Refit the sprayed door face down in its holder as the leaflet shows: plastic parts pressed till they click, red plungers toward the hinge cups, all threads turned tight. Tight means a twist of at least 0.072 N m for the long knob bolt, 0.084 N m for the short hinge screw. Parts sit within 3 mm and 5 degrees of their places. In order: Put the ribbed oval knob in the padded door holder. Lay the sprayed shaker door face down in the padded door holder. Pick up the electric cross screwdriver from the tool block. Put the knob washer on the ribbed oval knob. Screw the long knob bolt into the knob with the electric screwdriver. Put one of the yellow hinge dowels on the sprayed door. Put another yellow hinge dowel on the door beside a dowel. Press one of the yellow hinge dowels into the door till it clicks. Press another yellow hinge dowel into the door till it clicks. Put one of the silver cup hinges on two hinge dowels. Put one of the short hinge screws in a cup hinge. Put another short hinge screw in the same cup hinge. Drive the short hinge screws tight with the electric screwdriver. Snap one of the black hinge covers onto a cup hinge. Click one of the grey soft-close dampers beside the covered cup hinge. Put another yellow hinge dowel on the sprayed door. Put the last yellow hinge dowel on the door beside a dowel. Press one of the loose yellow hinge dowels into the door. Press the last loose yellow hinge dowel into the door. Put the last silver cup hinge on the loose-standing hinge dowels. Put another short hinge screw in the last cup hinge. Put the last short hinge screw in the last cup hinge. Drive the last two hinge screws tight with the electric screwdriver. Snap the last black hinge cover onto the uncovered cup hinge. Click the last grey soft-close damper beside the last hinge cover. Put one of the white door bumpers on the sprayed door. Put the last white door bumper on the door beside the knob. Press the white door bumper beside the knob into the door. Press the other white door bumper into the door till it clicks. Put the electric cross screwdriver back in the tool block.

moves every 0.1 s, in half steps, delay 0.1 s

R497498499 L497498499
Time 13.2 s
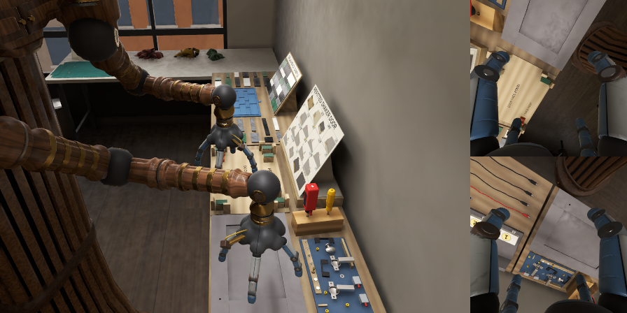C535 R517712416500600500524500597195t500390679i609500679m500609679r391500679e417649446 L491704523500600500476500403195t500610679i610500679m500390679r390500679e403643579

Li503500499r497500499
Li513500495r487500495
Li523500489r477500489
Li529500483r471500483
Li522500484r478500484
Li511500491r489500491
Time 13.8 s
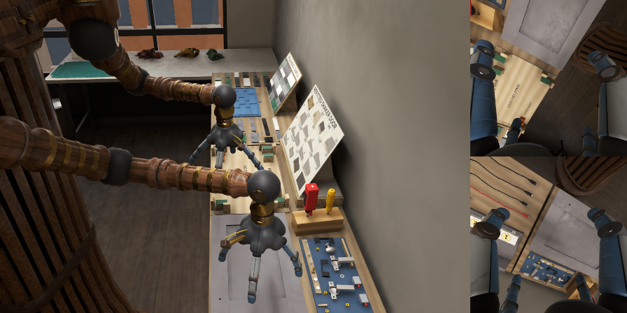C535 R517712416500600500524500597195t500390679i609500679m500609679r391500679e418649446 L491704523500600500476500403195t500610679i638500665m500390679r362500665e403643579

Li505500496r495500496
Li503500497r497500497
Li505500496m500501500r495500495
Rt500506500i494500500m500494500r506500500 L497496497t500494500m500506500r497500497
R497494497500504500500t500512500i489500500m500489500r511500500 L497494497500504500500t500488500m500511500
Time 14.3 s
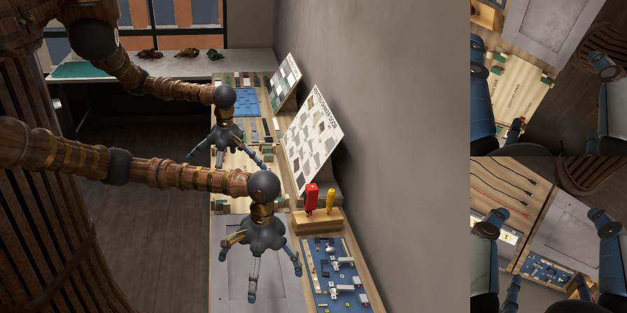C535 R517712416500600500524500597195t500391679i609500679m500609679r391500679e418649446 L491704523500600500476500403195t500609679i645500659m500391679r356500659e403643579

Rt500511500i489500500m500489500r511500500 L497494499t500489500m500511500
R497496499t500508500i489500500m500489500r511500500 Lt500491500m500511500
Rt500505500i489500500m500489500r511500500 Lt500494500m500511500
Rt500505500i489500500m500489500r511500500 Lt500495500m500511500
Rt500506500i489500500m500489500r511500500 Lt500495500m500511500
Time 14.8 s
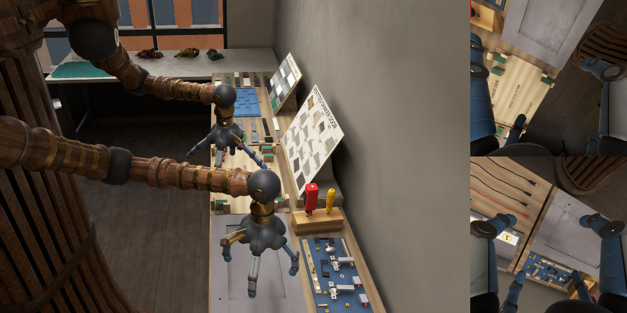C535 R517711416500600500525500597164t500406679i590500679m500590679r410500679e418649446 L491703523500600500475500403163t500593679i646500658m500410679r354500658e404643579

Rt500507500i489500500m500489500r511500500 Lt500493500m500511500
Rt500508500i489500500m500489500r511500500 L497496497t500492500m500511500
R495496498t500509500i489500500m500489500r511500500 L494496496t500492500m500511500
R494496496t500509500i489500500m500489500r511500500 Lt500492500m500512500
Rt500509500i488500500m500488500r512500500 Lt500492500m500512500
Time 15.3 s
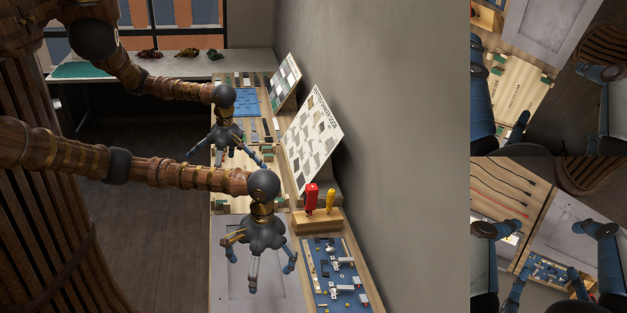C535 R517711416500600500525500597135t500419679i573500679m500573679r427500679e418649446 L490703522500600500475500403135t500582679i646500658m500427679r354500658e404643579

Rt500509500i488500500m500488500r512500500 Lt500492500m500512500
Rt500509500i488500500m500488500r512500500 Lt500492500m500512500
Rt500511500i487500500m500487500r513500500 Lt500491500m500512500
Rt500512500i487500500m500487500r513500500 Lt500489500m500513500
R497498499t500512500i487500500m500487500r513500500 Lt500488500m500513497
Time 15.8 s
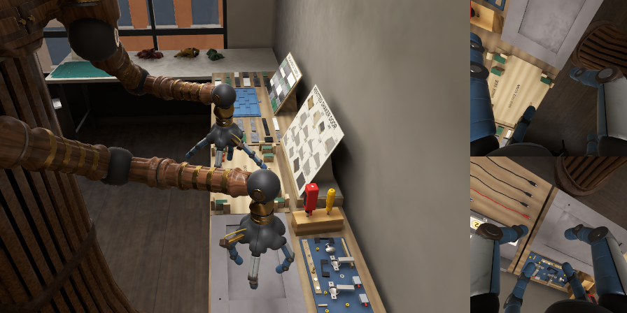C535 R517711415500600500525500597100t500435679i554500679m500554679r446500679e418649446 L490703522500600500475500403102t500568679i646500658m500446679r354500658e404643579

R502496499501500497500t500513500i487500500m500487500r513500500 Lt500488499m500513491
R508492499503500497500t500513499i488500499m500488499r512500499 Lt500487499m500511488
R515490499503498497500t500513499i493500499m500494499r506500499 Lt500488499m500511488
R519486500504498494500t500513500i496500500m500496500r504500500e514502491 Lt500489495m500511492
R525484500506498492500t500502500i498500500m500498500r502500500e512504487 Lt500489491m500511496
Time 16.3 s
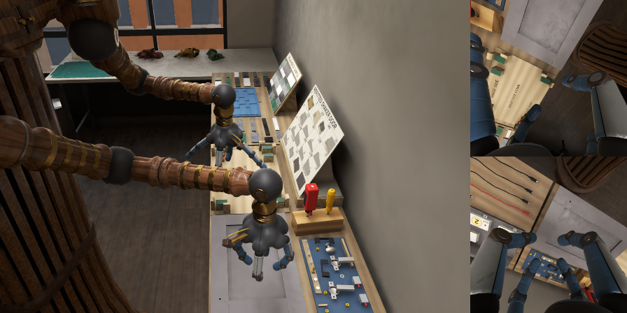C535 R520709416502600502524498597063t500456679i538500679m500538679r462500679e419648446 L490703522500600500475500403062t500547678i646500658m500466665r354500658e404643579

R530480500506496492500t500506497i486500495m500486495r514500495e519502487 Lt500490488m500507498
R534476501507496491500t500503500i499500500m500499500r501500500e521498488 Lt500488490m500504500
R538474499509496488500t500506499i494500498m500494498r506500498e523500486 Lt500490494
R544470497508496487500t500513495i484500492m500484492r516500492e524500483 Lt500492497
R546468499508494487500t500500501i504500502m500504502r496500502e527502480 Lt500495499
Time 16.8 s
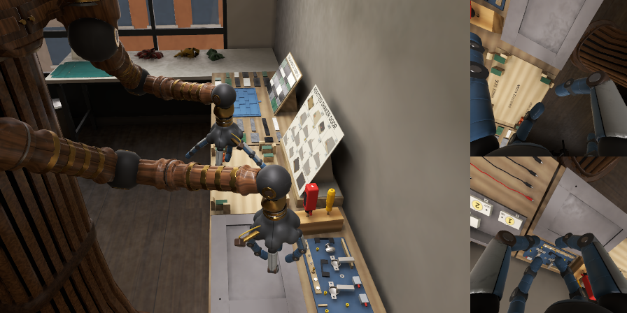C535 R530703417510599508521490597046t500465677i530500677m500530677r470500677e424649443 L490703522500600500475500403035t500529663i646500658m500475663r354500658e404643579

R549464500510494486500t500496503i510500504m500510504r490500504e528500477 Lt500505502i499500501m500504497r501500501
R550460497511494483500e529502475 Lt500500498i496500504m500513491r506500505
R552456497511492483500e529502473 Lt500501499i500500499m500499500r499500500
R552456497510490481500e532502470 Lt500497498i501500499m500497502
R552452497510490481500e531502468 Lt500493497i500500499m500503499r502500501
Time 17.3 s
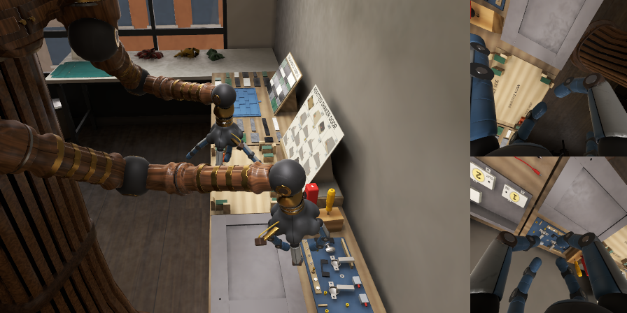C535 R545693417522596517512480597052t500464679i535500679m500536679r464500679e432649436 L490703522500600500475500403029t500528662i642500661m500480660r356500659e403643579

R551450495510490481500e532502465 Lt500498501i504500496m500497502r499500499
R551448495512488481500e534502463 Lt500499500i503500497m500501500r499500500
R549448495512488481500e532502459 Lt500501502i505500496m500494503r497500498
R547446494510486481500e532502457
R542446494510486480500e531504455 Li505500496
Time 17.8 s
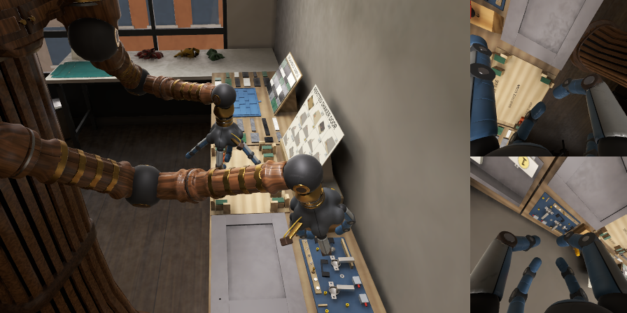C535 R560679417534589529498470595053t500463679i536500679m500536679r464500679e441649426 L490703522500600500475500403028t500525662i642500661m500477662r354500657e403643579

R538448493510486480500e528506454 Li504500496
R534448494510484481500e527504450 Li502500498
R532450495510482481500e528502448
R527454493509482482500e526504446
R521458493509482484500e523504445
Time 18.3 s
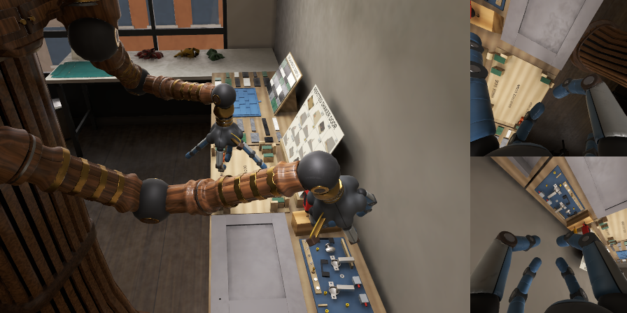C535 R571665416543581541478465591053t500463679i536500679m500536679r464500679e448650414 L490703522500600500475500403031t500525663i646500658m500475663r354500658e403643579

R515460495510482486500e523504443
R511464494510480486500e520504442
R506468492510480486500e517504441
R502472493509480488500e514504442
R495478493509480490500e513504440
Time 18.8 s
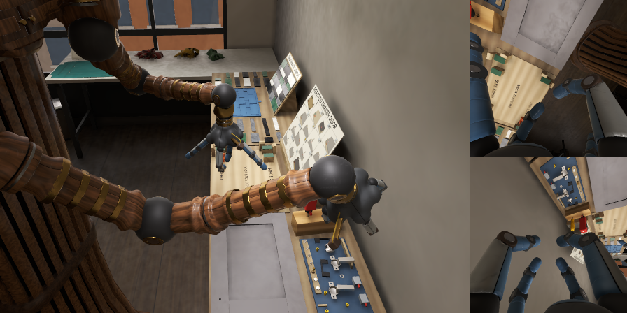C535 R576656415543572554458463583053t500463679i536500679m500536679r464500679e454652398 L490703522500600500475500403031t500525663i646500658m500475663r354500658e403643579

R491484493509480490500e509504442
R488488491510480492500e507504442
R484492491511480494500e505504443
R480496490509480495500e503504442
R475498490509480497500e501504442
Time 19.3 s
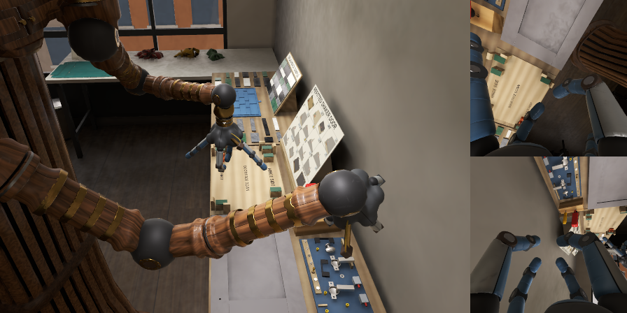C535 R573652414536565566441461571053t500463679i536500679m500536679r464500679e455654383 L490703522500600500475500403031t500525663i646500658m500475663r354500658e403643579

R473502488510480499500e498504446
R470506487512482498500e497504448
R468508488513482500500e493504450
R466510487511482500500e494502451
R466510487511484500500e492502454
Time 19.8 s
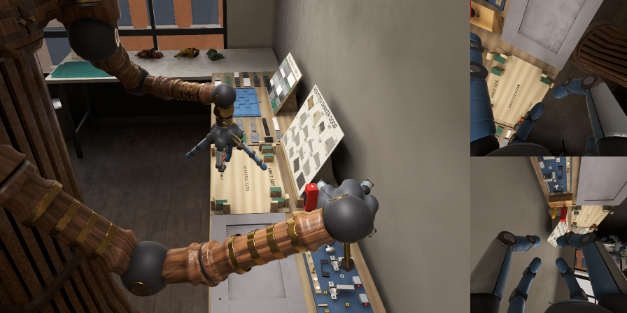C535 R566654412525559577430456556053t500463679i536500679m500536679r464500679e453656368 L490703522500600500475500403031t500525663i646500658m500475663r354500658e403643579

R465510485511486502500e490502455
R463512485512486504500e491502456
R463512485512486504500e490502459
R465512485512486504500e491502463
R465510485512488504500e490502465
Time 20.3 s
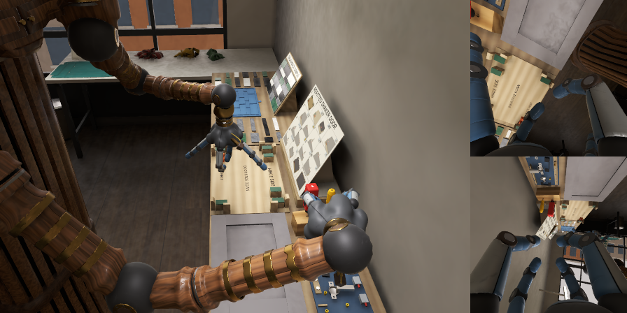C535 R556657409513551585425450542053t500463679i536500679m500536679r464500679e449658356 L490703522500600500475500403031t500525663i646500658m500475663r354500658e403643579

R465510485512490504500e489502468
R467510484511490502500e488500470
R467510484510490503500e488500472
R469508485510492505500e491500474
R472508487510494505500e492500477
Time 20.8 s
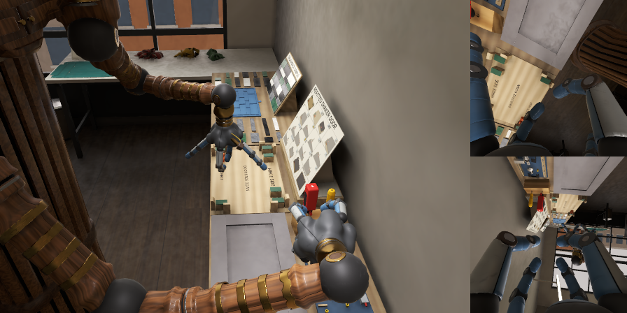C535 R547660406504543590423443530053t500463679i536500679m500536679r464500679e445660348 L490703522500600500475500403031t500525663i646500658m500475663r354500658e403643579

R475506488510494503500e491500480
R476504487510494503500e493500481
R477504489508494504500e494500483
R480504490508496504500e495498487
R482504491507498502500e496498489
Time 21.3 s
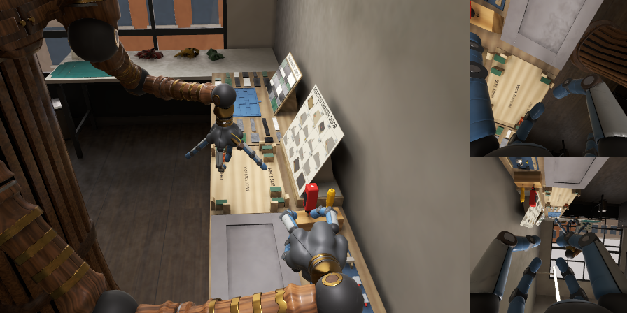C535 R541662403498535594424439521053t500463679i536500679m500536679r464500679e441661342 L490703522500600500475500403031t500525663i646500658m500475663r354500658e403643579

R485502493504498501500e497498491
R487500494503498501500e499498492
R490500495503498501500e502496495
R492500496503498501500e503496497
hold
